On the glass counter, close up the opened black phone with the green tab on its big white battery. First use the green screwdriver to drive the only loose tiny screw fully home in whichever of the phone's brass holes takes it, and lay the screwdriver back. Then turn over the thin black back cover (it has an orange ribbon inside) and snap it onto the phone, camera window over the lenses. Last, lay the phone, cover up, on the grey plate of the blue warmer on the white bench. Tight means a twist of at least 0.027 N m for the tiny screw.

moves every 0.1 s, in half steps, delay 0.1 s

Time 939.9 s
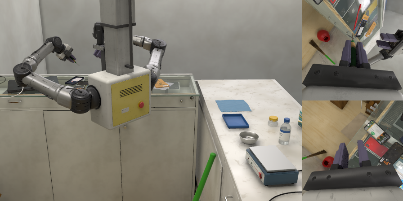C522 R406655840449571452430499572024e508643855 L377656821550573547553431550011e328650727

R404492457498502499500
R426494467498502499500
R452496479e456480492
R478496490e481488495
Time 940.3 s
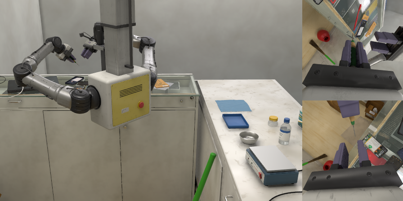C522 R390653833449571451431500572024e493639855 L376656821550573547553432550011e328650727

hold
hold
hold
R490504491
R479510480
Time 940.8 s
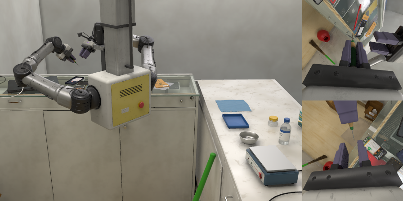C522 R389653833448571452431500573024e492639855 L377656821550573547553431550011e328650727

R467516468
R462520463
R466524466
R474524474
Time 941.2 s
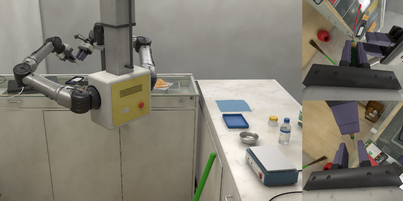C522 R382657826449571451431500572024e485638854 L377656821550573547553432550011e328650727

R483518485
R490512491
hold
R499502498
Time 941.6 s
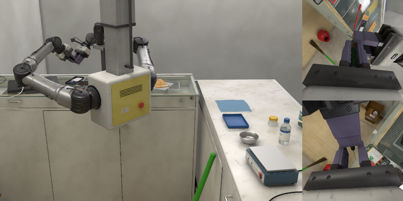C522 R379660823449571452431500573024e483639854 L377656821550573547553432550011e328650727

R500500500
hold
R500500500500500500493
hold
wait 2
